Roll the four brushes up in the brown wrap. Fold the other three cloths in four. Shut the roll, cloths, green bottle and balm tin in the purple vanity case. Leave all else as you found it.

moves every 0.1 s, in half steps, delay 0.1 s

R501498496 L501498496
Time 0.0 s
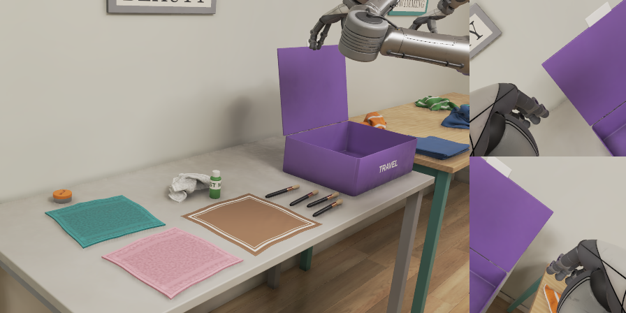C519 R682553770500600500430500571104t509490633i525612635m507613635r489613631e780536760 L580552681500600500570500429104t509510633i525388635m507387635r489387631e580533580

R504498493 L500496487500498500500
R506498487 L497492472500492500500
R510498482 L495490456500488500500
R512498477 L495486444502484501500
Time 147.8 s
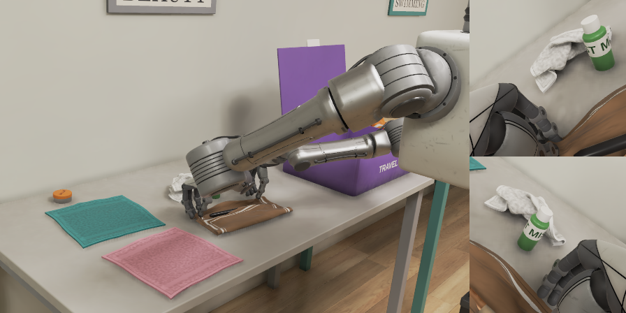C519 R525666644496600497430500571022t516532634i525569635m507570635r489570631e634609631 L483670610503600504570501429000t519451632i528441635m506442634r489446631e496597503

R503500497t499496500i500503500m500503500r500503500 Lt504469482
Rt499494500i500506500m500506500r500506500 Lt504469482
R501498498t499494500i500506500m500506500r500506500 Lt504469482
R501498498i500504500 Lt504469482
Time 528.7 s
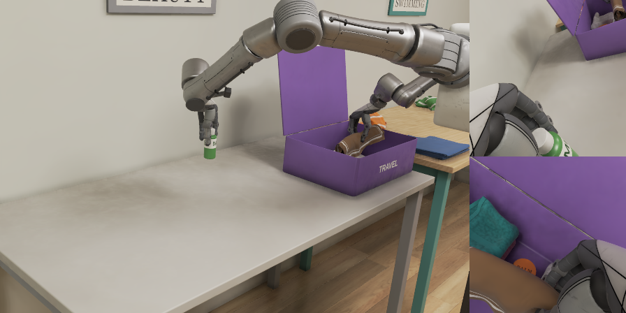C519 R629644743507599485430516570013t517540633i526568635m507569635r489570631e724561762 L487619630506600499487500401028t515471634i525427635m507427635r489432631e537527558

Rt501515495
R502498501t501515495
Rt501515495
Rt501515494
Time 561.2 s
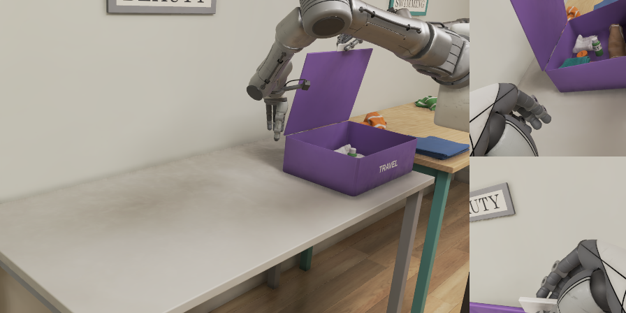C519 R608558747437565458431479570013t516536634i525565635m506565635r489566632e746533757 L539611635506600500492500400085t510500634i525399636m506398635r489398632e547516539

R544522455507500511500
R543524457509498511500
R543526457510498509500e535536484
R541528459510498509500t500499500i500501501r500501500
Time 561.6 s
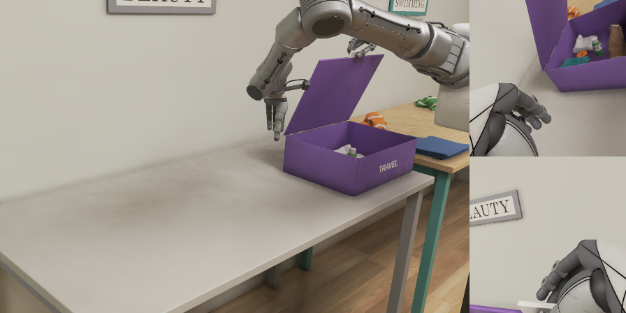C519 R615562739433563461433471568014t516536635i525565635m506566635r489566632e755541754 L539611635506600500492500400085t510500634i525399636m506398635r489398632e547516539

R540530460508498509500
R540532462508500509500i500501500m500501500
R540534462510500509500
R538536462510498509500i500501500r500501500
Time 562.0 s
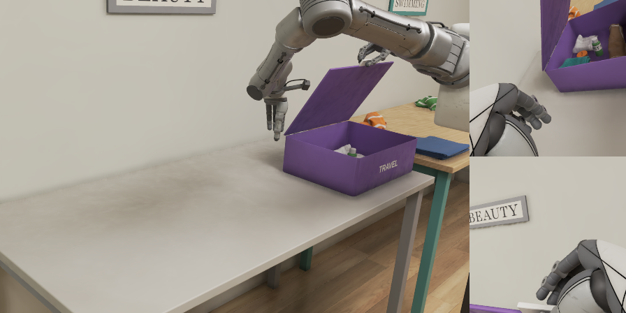C519 R623568731429561466436462566016t516534635i525566636m506566635r489567632e762551749 L539611635506600500492500400085t510500634i525399636m506398635r489398632e547516539

R535540463510498509500i500501500e533554475
R535542465509498511500t500500499i500501500m500501500e528546473
R534542467507500511500e531556468
R533544469508500509500t500499499i500501500r500501500
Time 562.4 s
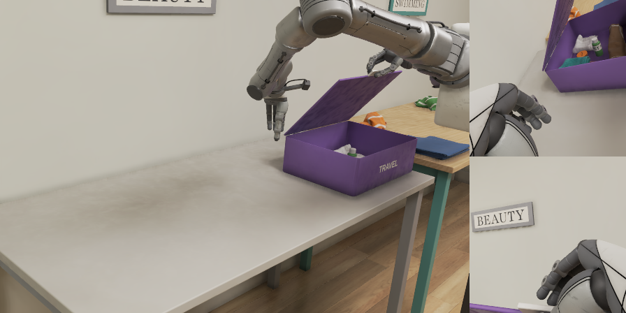C519 R630577723424558470439452563017t516534634i525567635m506567635r489568632e769562743 L539611635506600500492500400085t510500634i525399636m506398635r489398632e547516539

R531546470510498509500
R531548470510498509500i500501500m500501500
R530550472510500509500
R528552473510500509500i500501500m500501500r500501500
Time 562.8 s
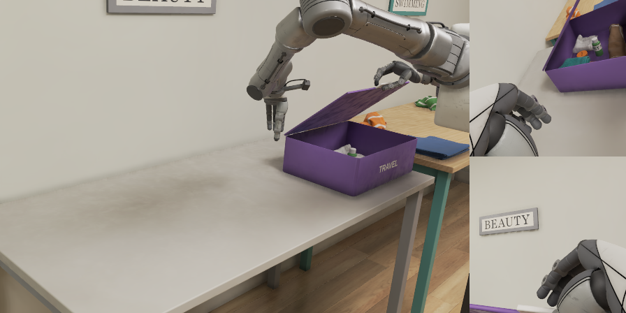C519 R637586717420555474442444559020t515532634i525568635m506568635r489568632e777581730 L539611635506600500492500400085t510500634i525399636m506398635r489398632e547516539

R525552475510498509500t500501500
R523552476508498509500t500500501i500501500m500501500
R522552478508498509500
R522554478510500509500i500501500m500501500r500501500
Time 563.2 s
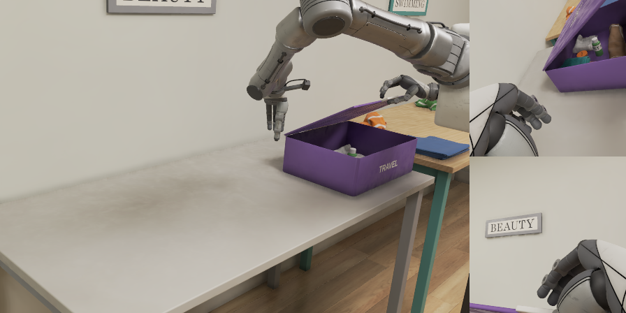C519 R641597712417551477446436555023t515530635i525569635m506569635r489569632e782601705 L539611635506600500492500400085t510500634i525399636m506398635r489398632e547516539

R519556481510500509500
R518550485508500509500i500501500m500501500e470582339
R514544488506500506500t500502499e464558366
R509532490504500506500e472534413 L502498501
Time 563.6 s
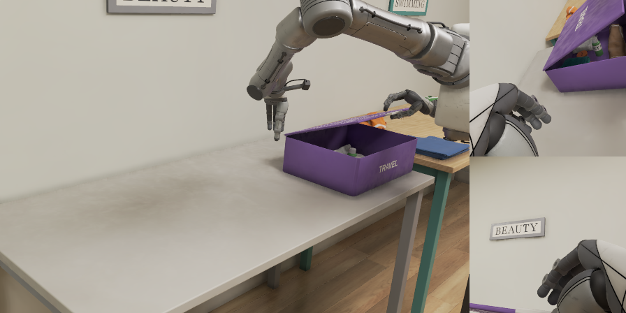C519 R645608708414547481451429551024t515530635i525570635m507570635r489570632e777619671 L539611635506600500492500400085t510500634i525399636m506398635r489398632e547516539

R506514496e488514467
Re498502499
Rt500502499
Rt501503499
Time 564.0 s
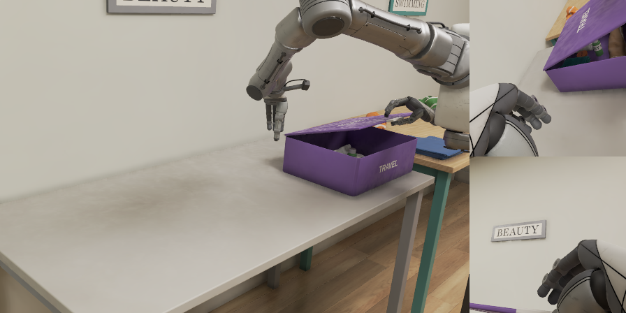C519 R645611708413545482452428550024t515530634i525570635m507570635r489570632e775621666 L539611635506600500492500400085t510500634i525399636m506398635r489398632e547516539

R505506497502500501500r500501500
R508520494503500503500
R511536491506500506500t500501500i500501500m500501500
R512546489508498507500t500501500
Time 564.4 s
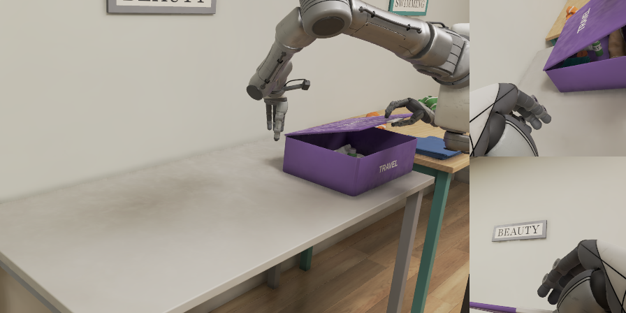C519 R646614707412544482453426548023t515531634i525570635m507570635r489571632e772623657 L539611635506600500492500400085t510500634i525399636m506398635r489398632e547516539

R512550489508500507500i500501500r500501500e456518427
R511550491508500509500t500501500e456516435
R509546492506500508500i500501500m500501500e461512452
R508542496506500506500t500501500
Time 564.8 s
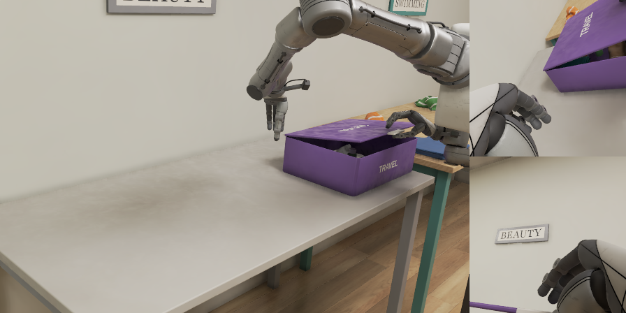C519 R648625705409540485458420543025t515530634i525571635m507571636r489572632e763627643 L539611635506600500492500400085t510500634i525399636m506398635r489398632e547516539

R507536498505500504500t500500499r500501499
R505532497505500504500
R504526499503500503500t500501500r500501500e495504503
R504522499503500503500e503502509
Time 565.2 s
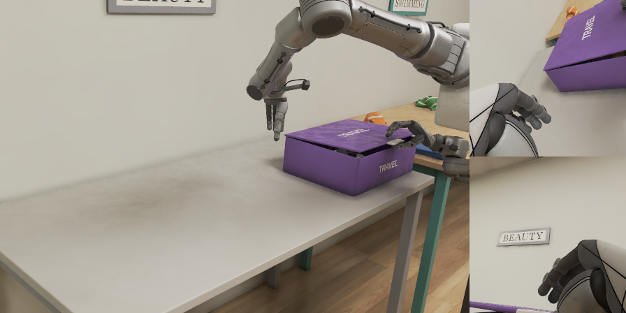C519 R649632704408537487461417540027t515530634i525572635m507572636r489573631e759628640 L539611635506600500492500400085t510500634i525399636m506398635r489398632e547516539

R504518501t500499501i500501500e505500512
R502514501502500501500t500499500e503500509
R502510501502500501500e503500509
hold
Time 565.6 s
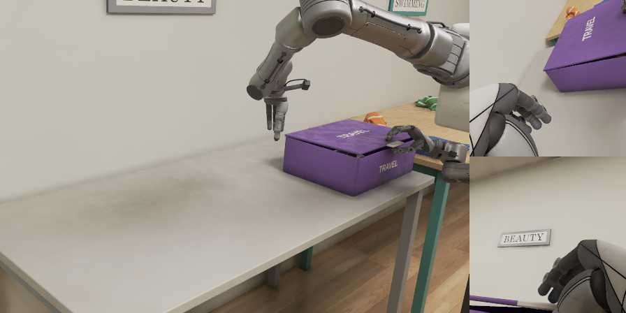C519 R649636704407536487462416539027t515529634i525573635m507572636r489575632e760628642 L539611635506600500492500400085t510500634i525399636m506398635r489398632e547516539

Rr499497499
Rr499496499
hold
R502502501r499495499
R502504501
R502508501
R502510501r500494499
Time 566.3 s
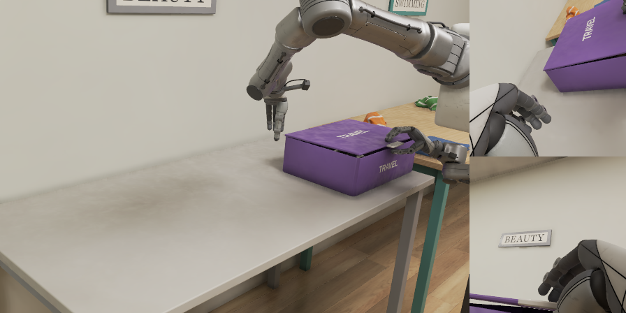C519 R649636704407536488462415538028t515529634i525573635m507572636r488576631e760628642 L539611635506600500492500400085t510500634i525399636m506398635r489398632e547516539

R501510503r500493499
R499510502
Rr500492499
hold
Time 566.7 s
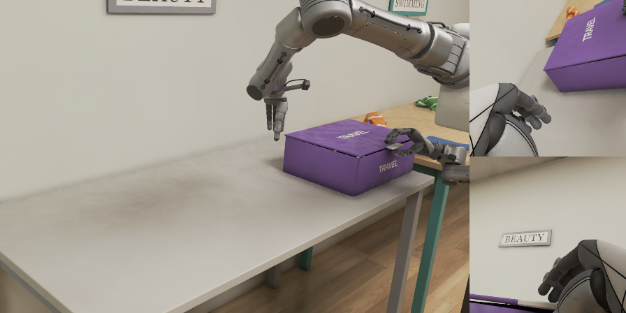C519 R649638704407535488463415538028t515529634i525573635m507572636r489575631e760628642 L539611635506600500492500400085t510500634i525399636m506398635r489398632e547516539

hold
R502506501r499493498
R502508501e507498511
R502508501e510498514
